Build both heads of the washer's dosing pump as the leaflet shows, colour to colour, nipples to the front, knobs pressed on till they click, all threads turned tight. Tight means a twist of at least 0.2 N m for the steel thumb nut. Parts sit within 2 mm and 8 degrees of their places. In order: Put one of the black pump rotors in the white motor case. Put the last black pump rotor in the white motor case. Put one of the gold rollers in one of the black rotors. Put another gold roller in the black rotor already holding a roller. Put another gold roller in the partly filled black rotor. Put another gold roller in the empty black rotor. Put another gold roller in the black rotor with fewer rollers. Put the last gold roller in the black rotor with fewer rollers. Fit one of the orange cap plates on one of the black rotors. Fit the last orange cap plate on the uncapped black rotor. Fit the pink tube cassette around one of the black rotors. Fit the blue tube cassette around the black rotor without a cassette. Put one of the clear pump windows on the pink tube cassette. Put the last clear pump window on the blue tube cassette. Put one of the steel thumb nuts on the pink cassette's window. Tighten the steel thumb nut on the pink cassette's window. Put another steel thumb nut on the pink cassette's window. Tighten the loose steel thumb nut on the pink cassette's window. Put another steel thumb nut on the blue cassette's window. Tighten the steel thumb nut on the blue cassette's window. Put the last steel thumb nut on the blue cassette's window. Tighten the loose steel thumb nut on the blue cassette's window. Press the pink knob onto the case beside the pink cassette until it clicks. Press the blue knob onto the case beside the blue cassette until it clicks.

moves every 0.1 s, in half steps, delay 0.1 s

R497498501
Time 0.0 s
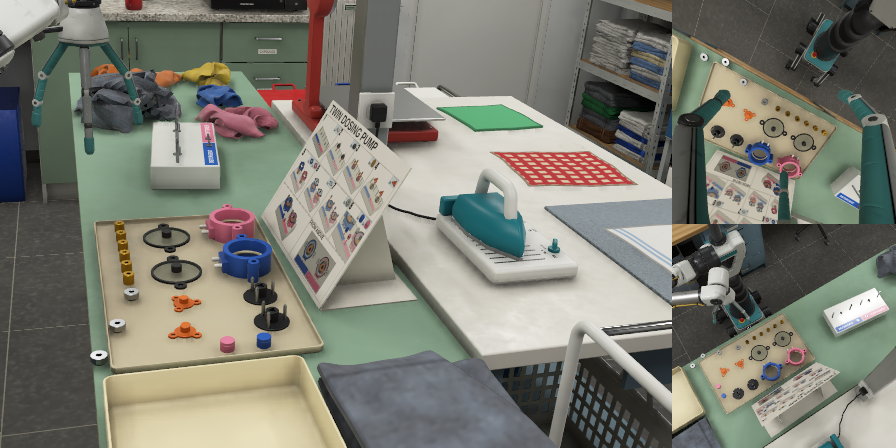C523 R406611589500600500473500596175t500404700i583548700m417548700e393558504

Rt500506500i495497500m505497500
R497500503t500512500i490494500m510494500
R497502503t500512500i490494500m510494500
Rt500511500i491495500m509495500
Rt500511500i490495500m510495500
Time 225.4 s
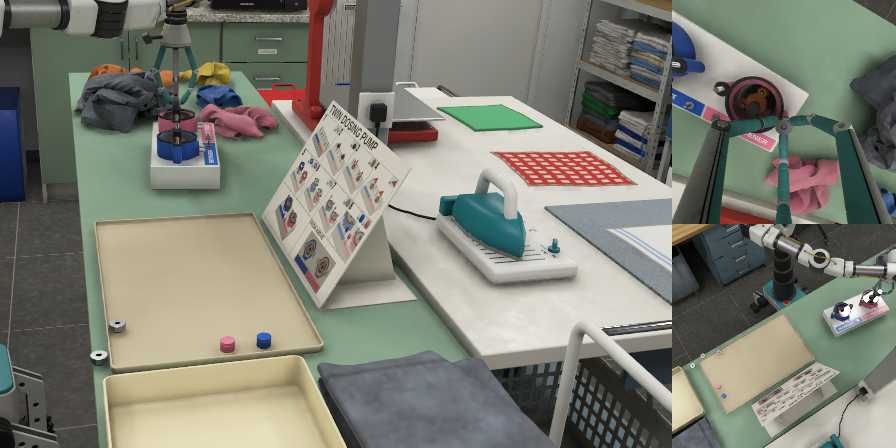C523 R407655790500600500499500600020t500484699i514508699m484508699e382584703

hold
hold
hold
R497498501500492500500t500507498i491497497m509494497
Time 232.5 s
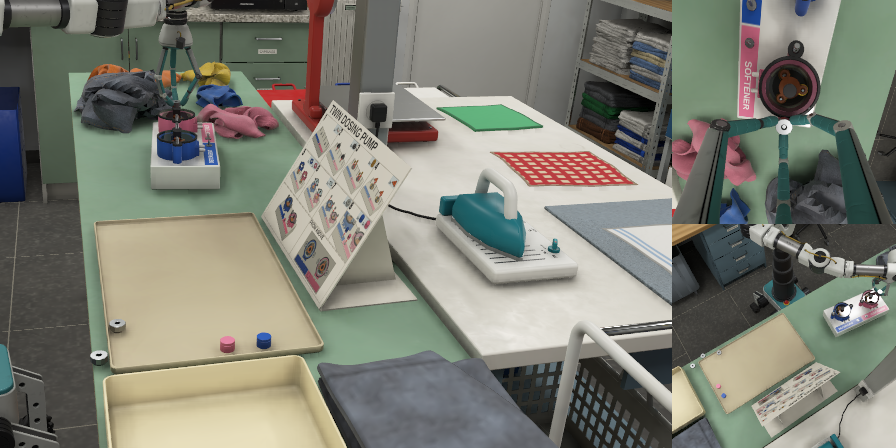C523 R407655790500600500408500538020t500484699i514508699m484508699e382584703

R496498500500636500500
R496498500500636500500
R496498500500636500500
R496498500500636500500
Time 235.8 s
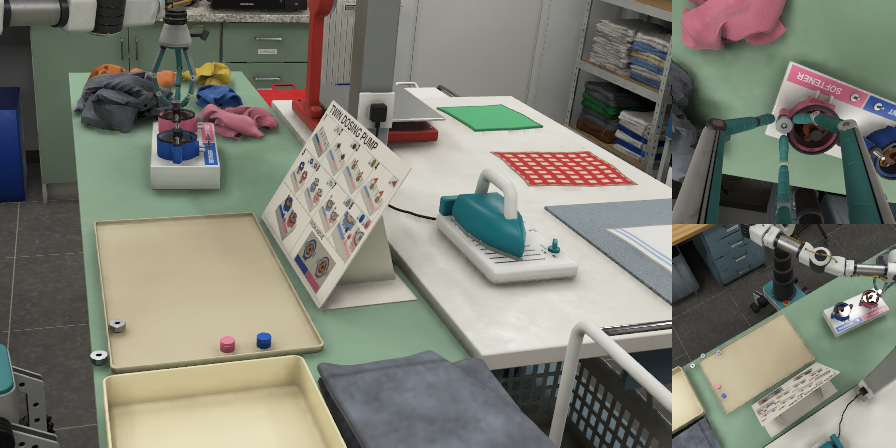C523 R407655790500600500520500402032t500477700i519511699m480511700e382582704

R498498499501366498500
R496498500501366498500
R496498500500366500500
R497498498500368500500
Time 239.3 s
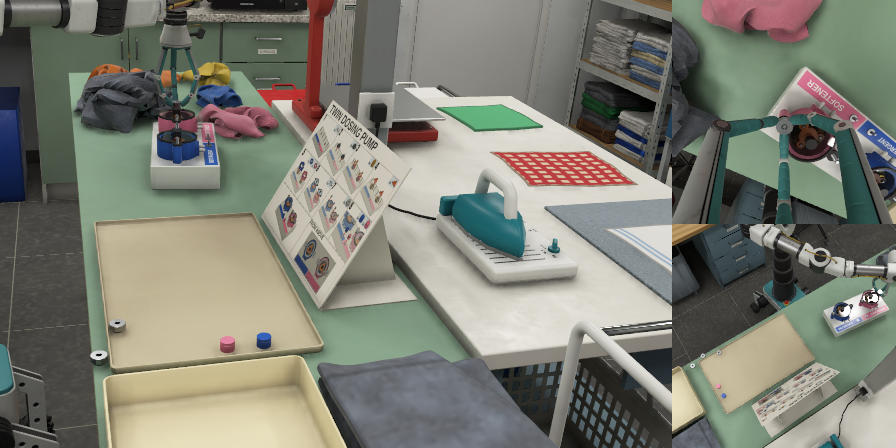C523 R407655790500600500510500400020t500484699i515508699m486509699e382582704

R495496497500634500500
R495496497500634500500
R495496497500634500500
R495496497500636500500
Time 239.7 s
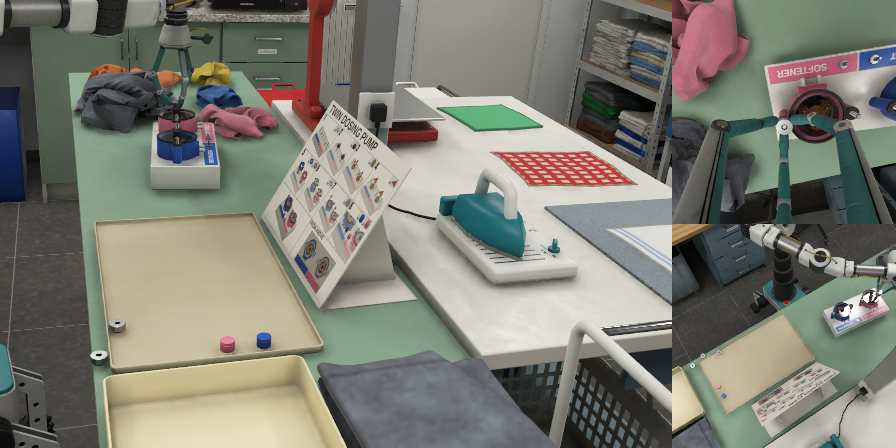C523 R407655790500600500436500423020t500484699i515508699m485508699e382583703

R495496497500636500500
R494496499499634502500
R494496499499634502500
R494496499500634500500
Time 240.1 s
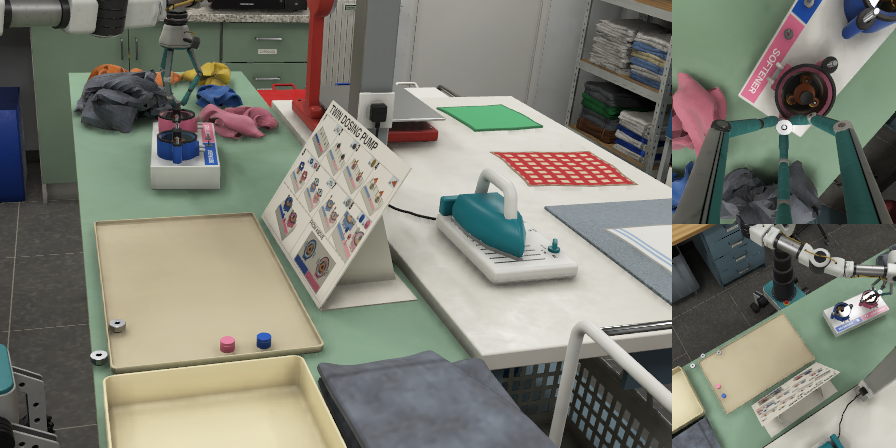C523 R407655790500600500400500491020t500484699i515508699m485508699e382583703

R494496499500634500500i485496495
R494496499500634500500
R494496499500634500500e494508506
R496496500500636500500
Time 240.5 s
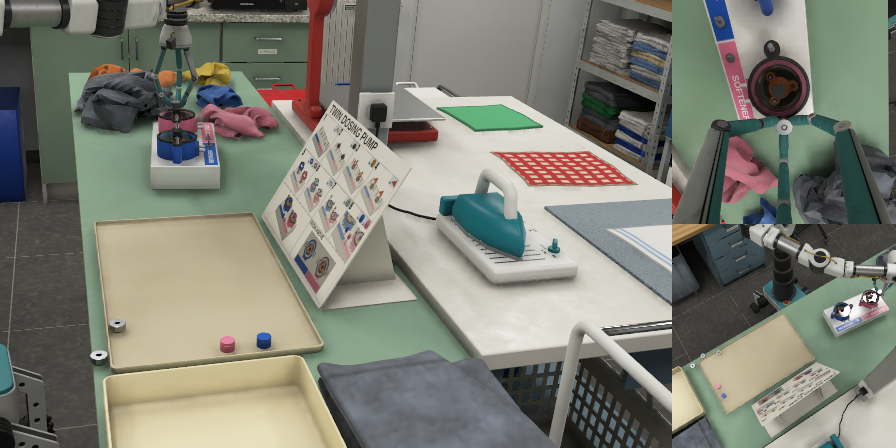C523 R407655790500600500423500564020t500484699i514508699m485508700e382583703

R495496501500636500500
R495496501500634500500
R495496501500626500500
R496496500500590500500
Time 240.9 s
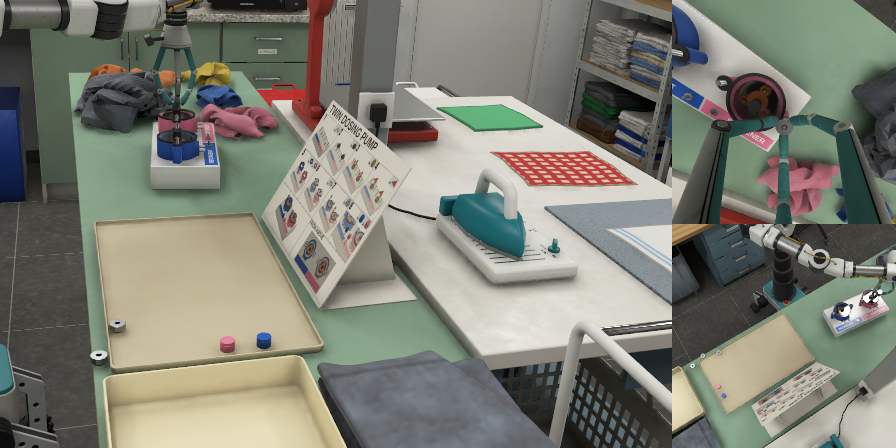C523 R407655790500600500490500600020t500484699i514509699m485508700e382584703

R497496501500550500500
hold
hold
hold
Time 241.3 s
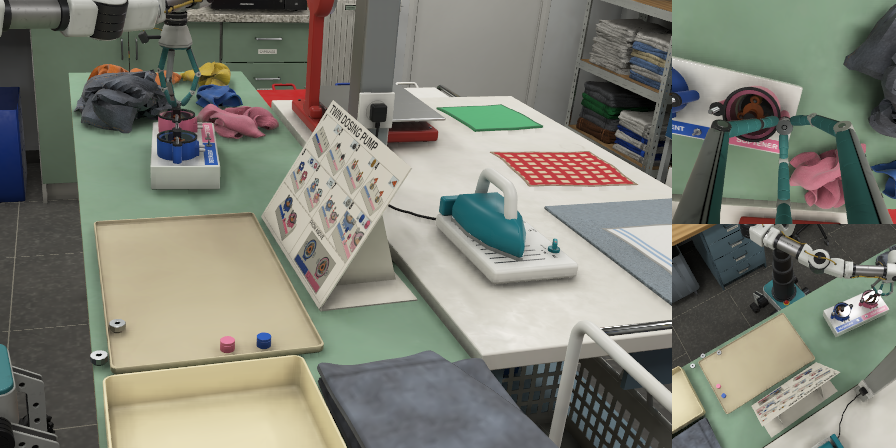C523 R407655790500600500512500599020t500484699i514509699m485508700e382584703

R497496501500492500500t500508498i489496497m511493496
R497496501500478500500t500503499i496499499m504498499
R497496501500440500500t500499500i501500500m499500500
R496498500500402500500i501501500m499501500
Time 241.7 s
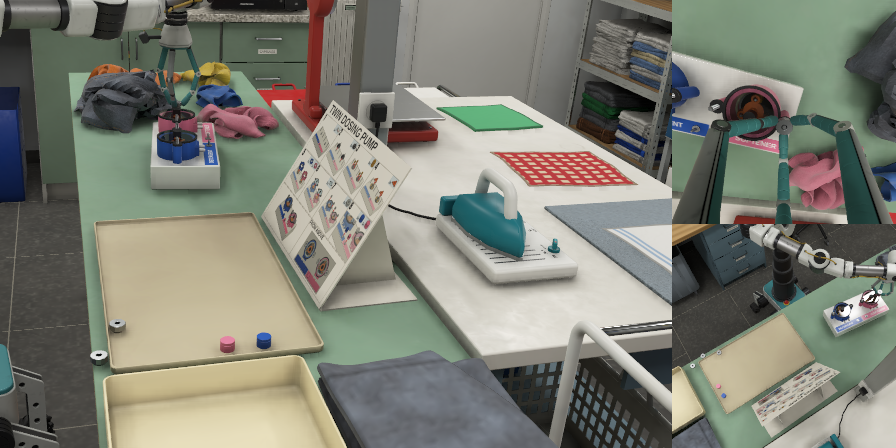C523 R407655790500600500500500600023t500482699i515509700m483508700e382584704

R496498500500374500500t500499500i502501500m499502500
R496498500500362500500t500498500i502501500m499502500
R496498500500360500500t500496500i503501500m498502500
R497498501501360498500
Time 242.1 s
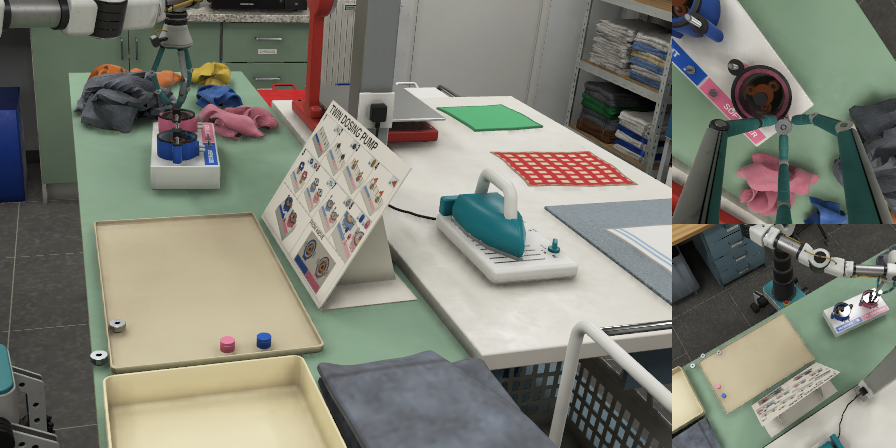C523 R407655790500600500431500572028t500480699i517511700m481510700e382583704

R498500499500360500500i502501500
R498498499500360500500t500499500
R497498498500360500500
R496498500500360500500
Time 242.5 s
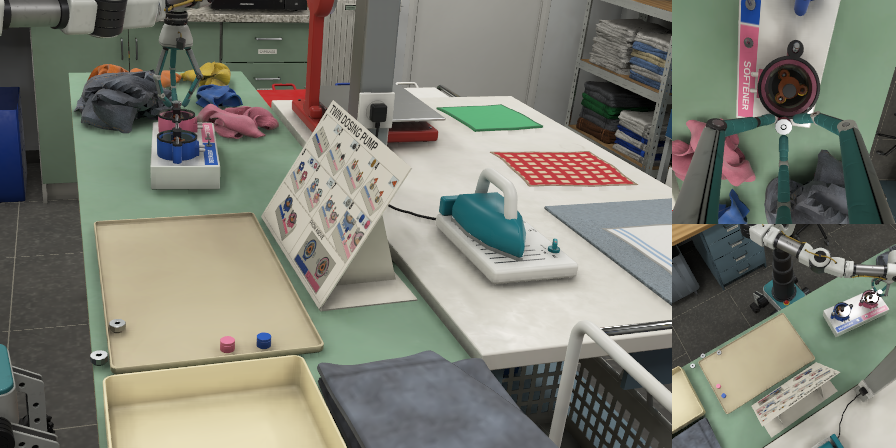C523 R407655790500600500400500499032t500478699i519512700m480511700e382583704

R496498500501358498500
R497498501500358500500
R497498501500360500500
R498498499500360500500
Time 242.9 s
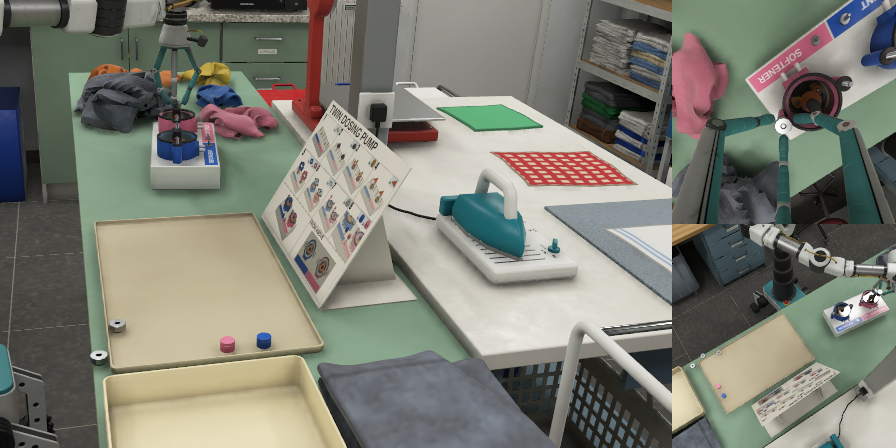C523 R407655790500600500433500426032t500478699i519512700m480511700e382582704

R497498498500360500500
R497496498500360500500
R497496498500360500500
R496498500502360501500
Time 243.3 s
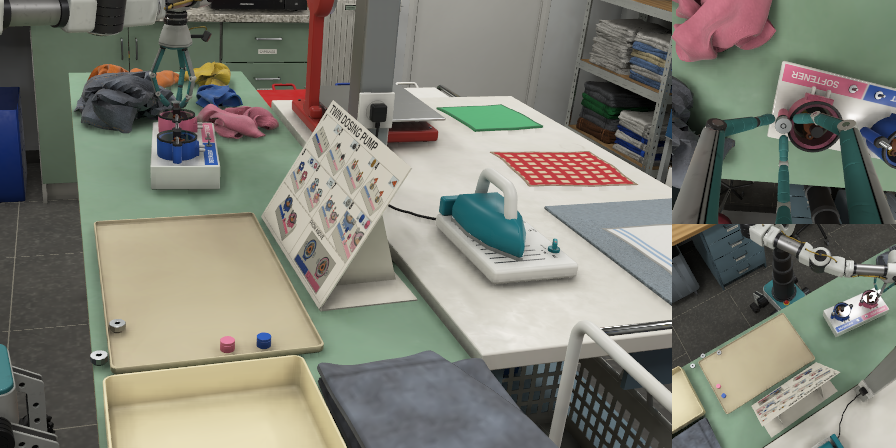C523 R407655790500600499509499400032t500477699i519512700m480511700e382582704

R497498501502358501500
R498498499502360501500
R498498499500360500500
R496498500500360500500
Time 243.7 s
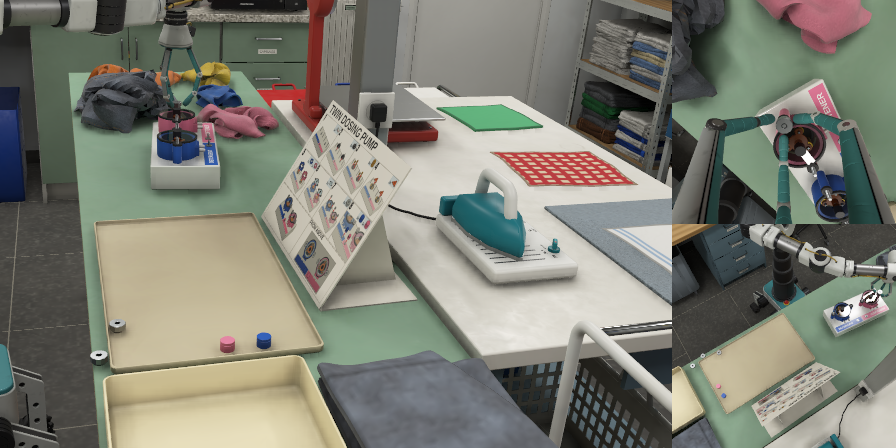C523 R407655790500600500579500439032t500477699i519512700m480511700e382582704

R496498500500360500500
R496498500500360500500
R498498499500360500500
R498498499500366500500
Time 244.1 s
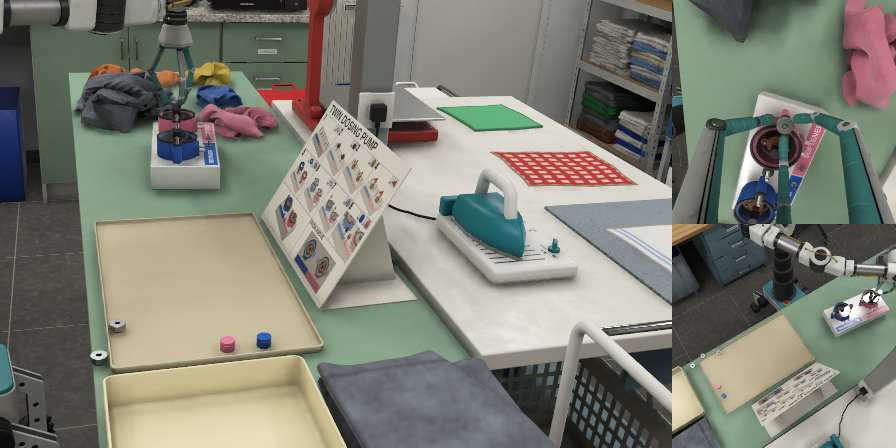C523 R407655790500600500599500516032t500477699i519512700m480511700e382581704

R498498499500404500500
hold
hold
hold
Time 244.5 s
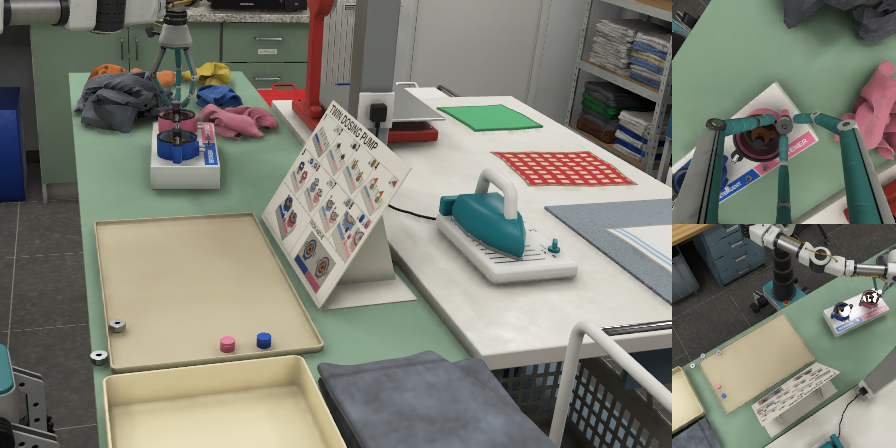C523 R407655790500600500584500555032t500477699i519512700m480511700e382581704

R496498500500500500500
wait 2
Rt500503500i497498500m504498499
Rt500505500i495497500m506497499
Rt500505500
Rt500505500i495497500m504498500
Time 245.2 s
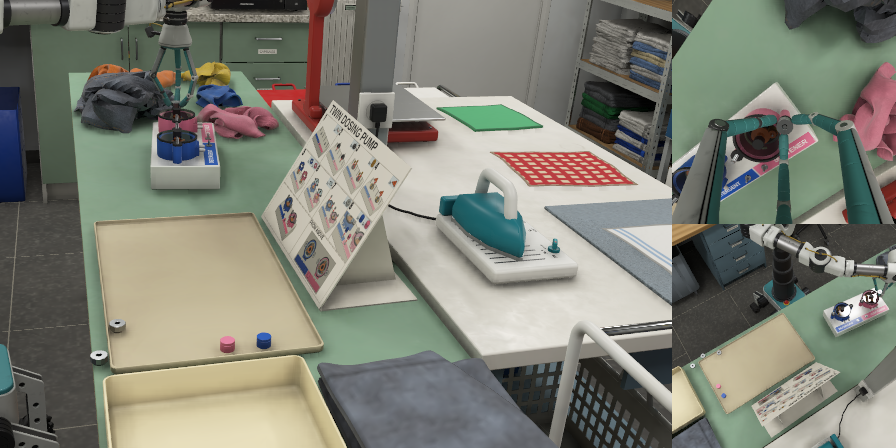C523 R407655790500600500584500555024t500482699i517510700m484509699e382581704

Rt500505500i500500499m500501500
Rt500503499i495497498m504498499
Rt500508497i487493495m512493495
Rt500513495i480489493m520488492
R498498499500508500500t500514495i479489492m520488492
R498498499500544500500i480490492
R498498499500588500500
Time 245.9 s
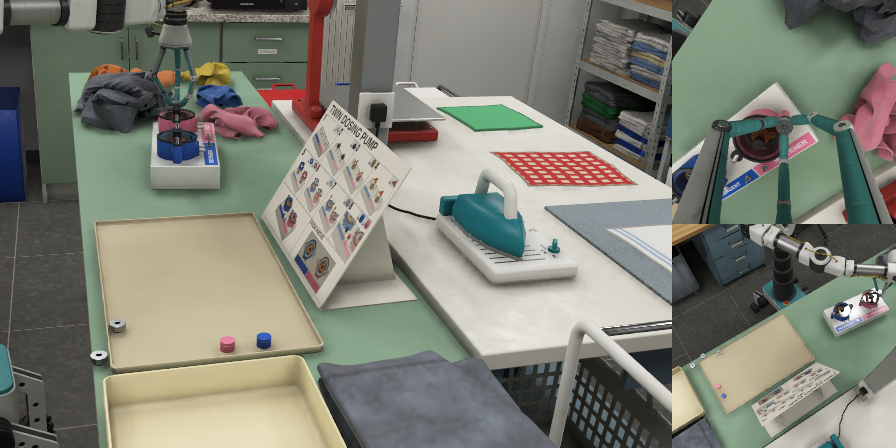C523 R407655790500600500585500553020t500485699i515508699m485509699e382581704

R498498499500622500500e495510504
R498498499501636498500
R497498498500638500500
R497496498500638500500i479492492
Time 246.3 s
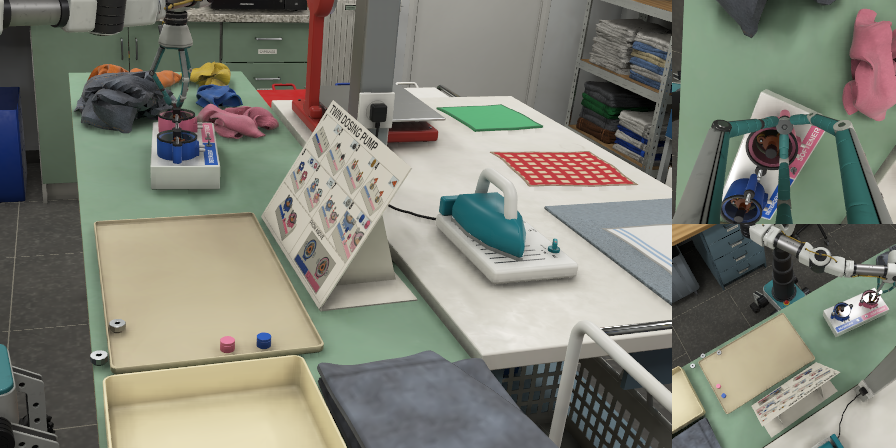C523 R407655790500600500599500488020t500485699i515508699m485509699e382583703

R497498498500638500500
R497498498498638499500
R498498496498640499500
R497496498498640499500
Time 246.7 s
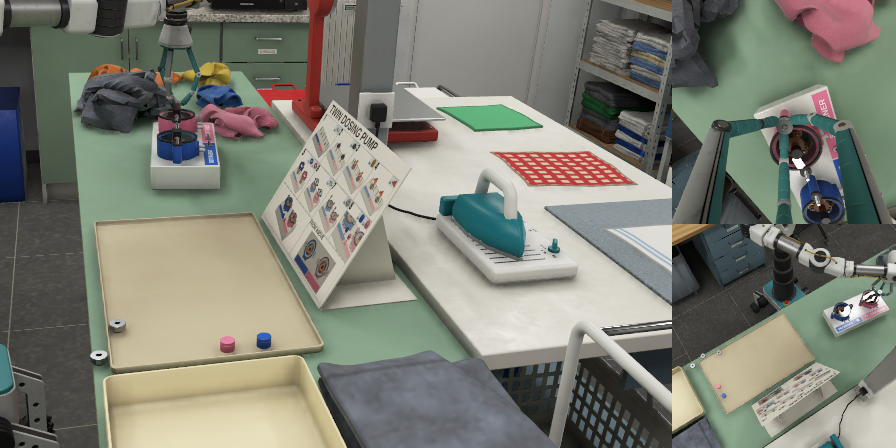C523 R407655790500600500560500420020t500485699i515508699m486509699e382583704

R498496496500640500500t500514495i479493493
R495496497500638500500
R495498497500638500500
R495498497500638500500
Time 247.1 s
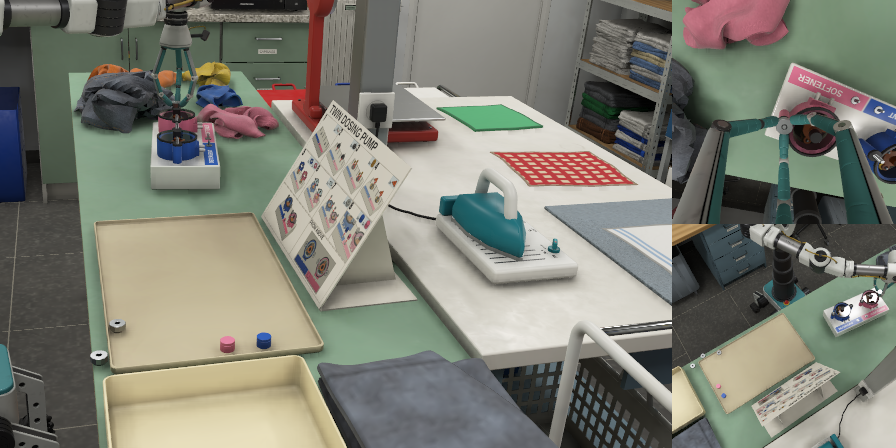C523 R407655790500600500483500401020t500484699i515508699m485508699e382583704

R495498497500638500500
R495496497500638500500i479494493m519488492
R495496497500638500500
R494496499500640500500
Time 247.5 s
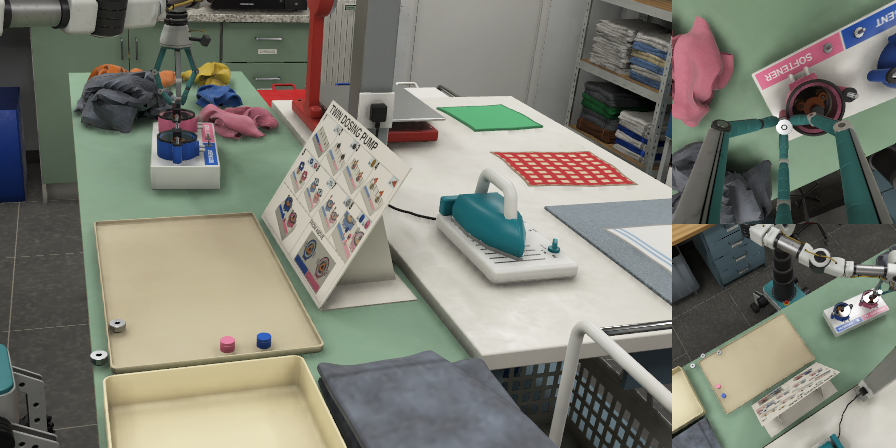C523 R407656790500600500417500444020t500485699i514508699m485508699e382583703

R494498499500640500500
R494496499500640500500
R494496499500638500500
R494496499500638500500
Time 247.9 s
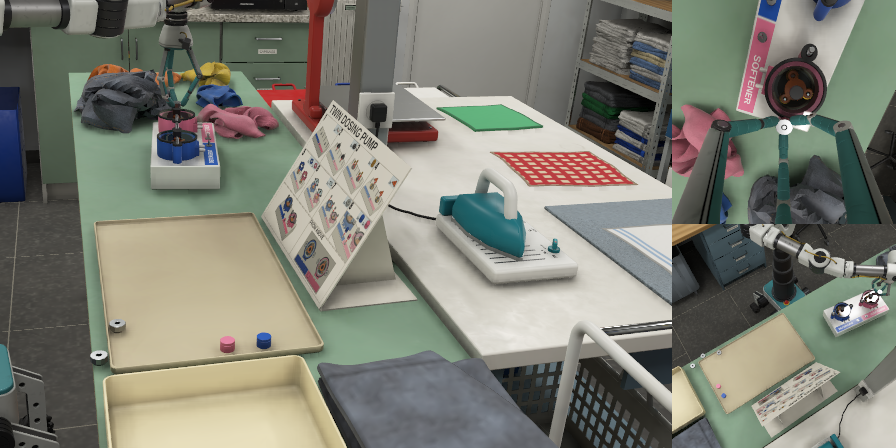C523 R407656790500600500403500523020t500485699i514508699m485508699e382583703

R496498500500638500500
R496498500500640500500
R496496500500640500500i477497492m517485492
R493496500500632500500i475500492m515481492
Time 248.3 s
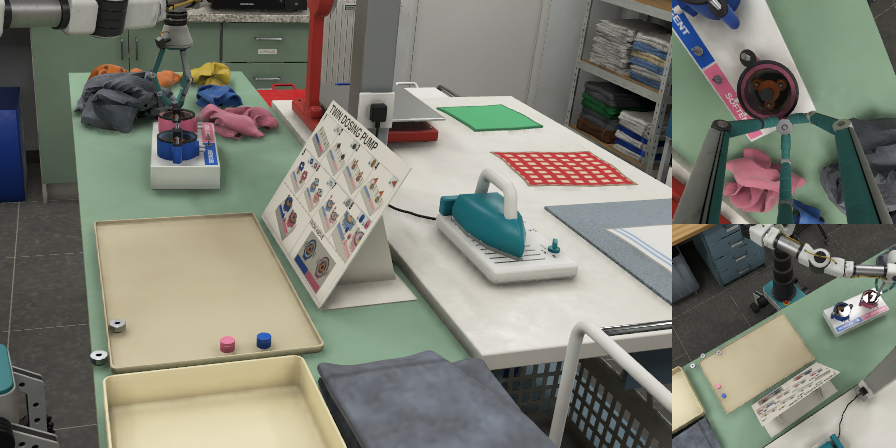C523 R407656790500600500449500586020t500485699i517504699m488513699e382583703

R495498501500594500500i475501493m512478493
R495498501502552501500i476501493m510476492
Ri480502494m510474492
Ri482504495m510473492
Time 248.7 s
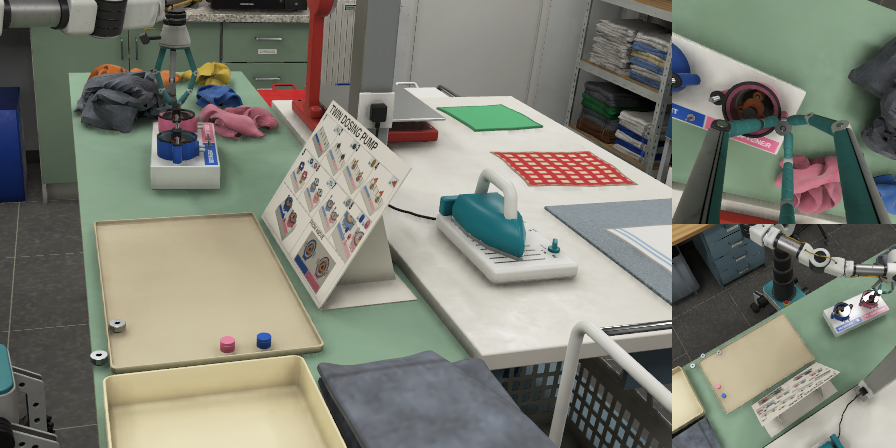C523 R406656790500600500497500600019t500484699i512505698m489515699e382583703

R501496498
hold
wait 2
R501498498498492499500t500508498i492501498m507490497
R501498498498480499500t500499500i500499500m501500500
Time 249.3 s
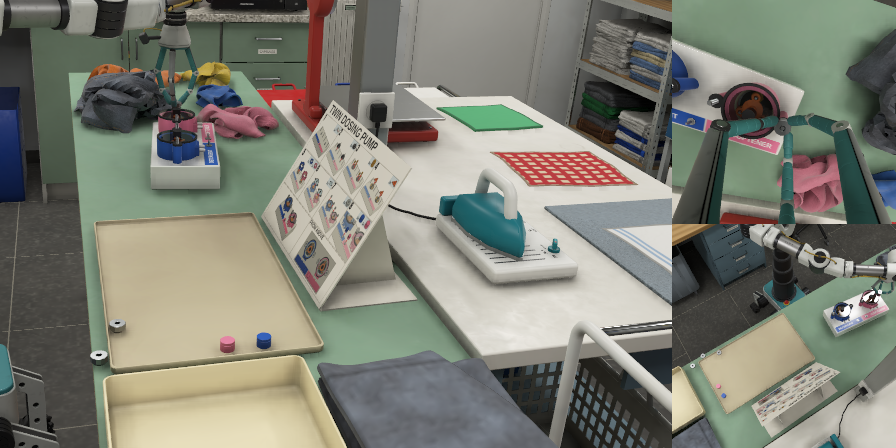C523 R406656790500600500498500600019t500484699i512505698m489514699e382583703

R501498498500450500500i501500500m499500500e493504508
R501498498500420500500t500498500i500501500m498500500
R499498497500398500500t500498500i500501500m498500500
R498498499501396498500t500498500i501501500m497501500
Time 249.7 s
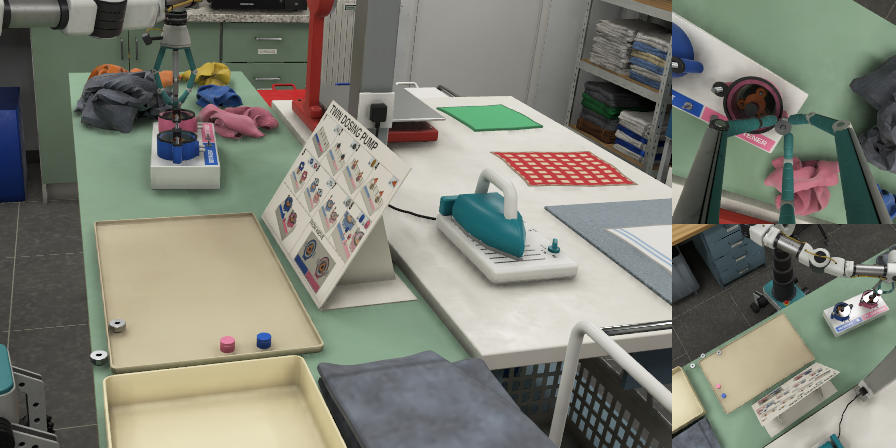C523 R407655790499600500467500594024t500481699i515507699m488515699e382584704

R496498500501424498500t500498500i502500499
Ri502500499m498501500
R498498499500486500500
Ri502502500m498499500
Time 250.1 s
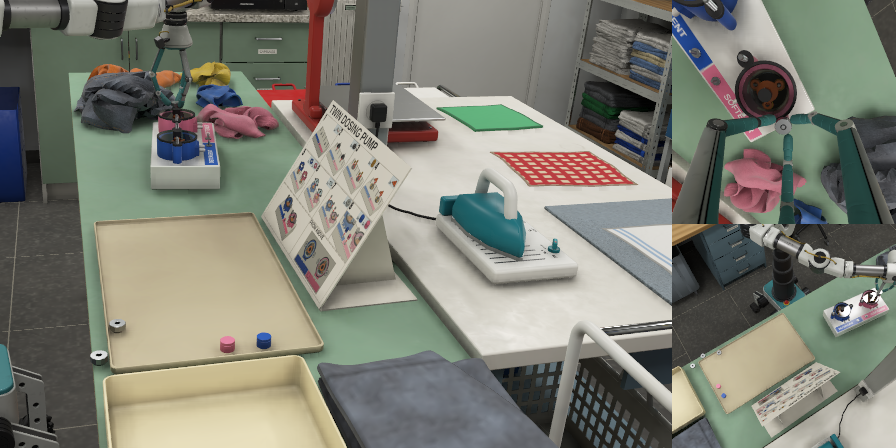C523 R407656790500600500432500573029t500479699i517508699m485517699e382584703

Rt500499500m497497500
Ri502502501m497496500
Rt500504500i497499501m502494500
Rm503495500
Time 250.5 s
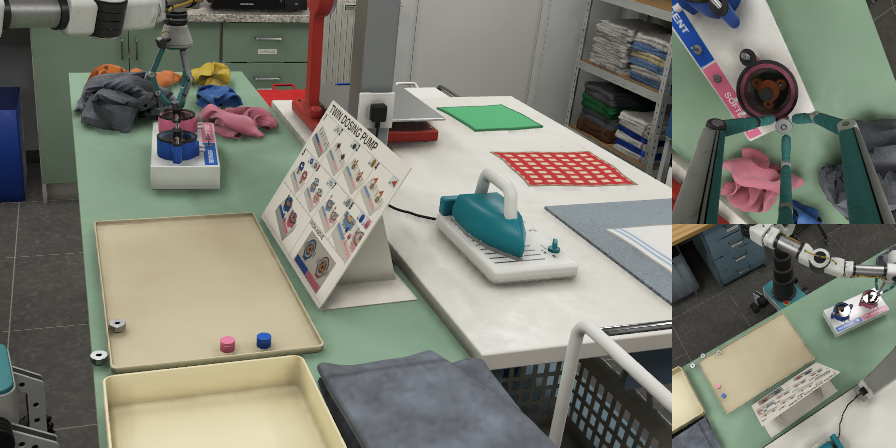C523 R407656790500600500432500573031t500478699i519510699m482513699e382584704

Rt500504500i495498500m503496500
Rt500504500i495498500m504497500
Rt500504499i494497498m506496498
Rt500513495i482490493m518490493
Rt500523491i471484486m529483486
Rt500525490i468482484m532481484
R496496500500508500500
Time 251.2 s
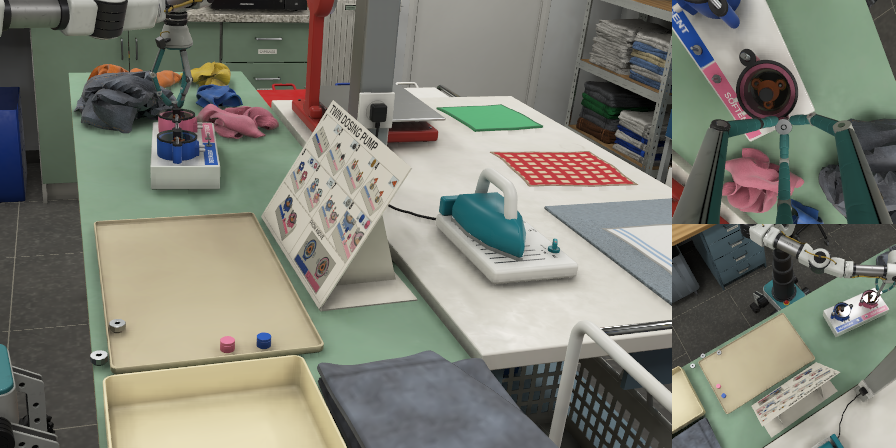C523 R407656790500600500432500573019t500484698i515507699m486509699e382584704

R496496500500520500500t500523491i468484485m531480484
R496496500500532500500
R496496500500540500500i468485485
R496496500500542500500i467487485m529478485
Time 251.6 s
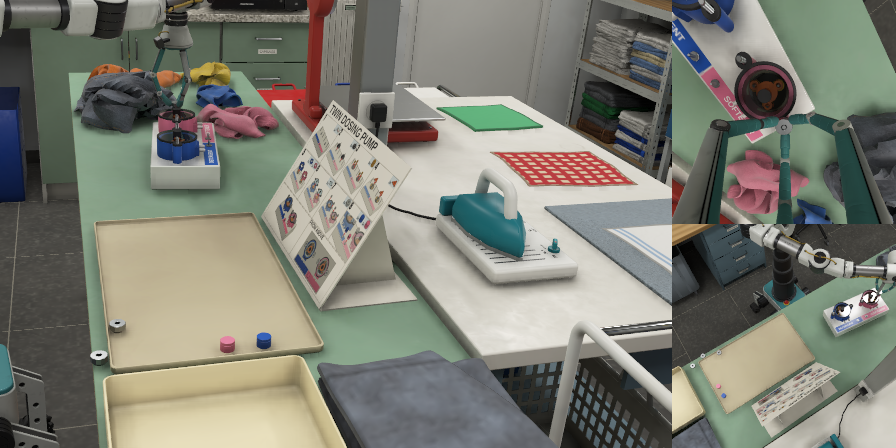C523 R407656790500600500441500581019t500485698i515505699m487511699e382584703

R496496500500542500500
R494496499500542500500i464490485m526475485
R494496499500542500500i463492484m525473485
R493496500500542500500
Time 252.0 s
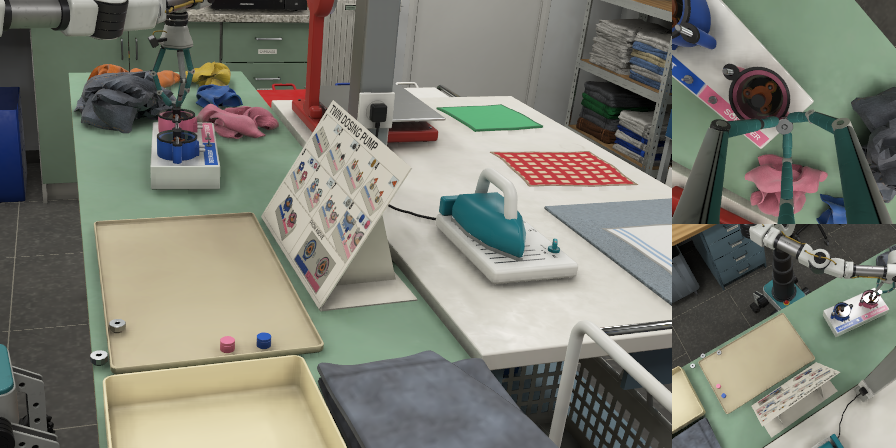C523 R407656790500600500462500592019t500485698i516503699m489512699e382584703

R496496500500542500500i463493485m525472485
R496496500498542499500
R496496500500542500500i462494484m525471484
R496496500500536500500
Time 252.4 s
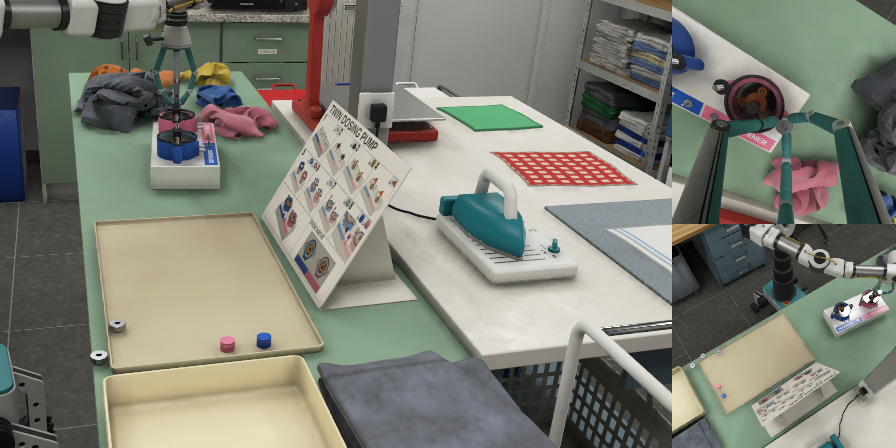C523 R407656790500600500485500599019t500485698i516504699m489512699e382584704

Ri461496484m524470484
hold
Ri461497484m523469484
R496496500
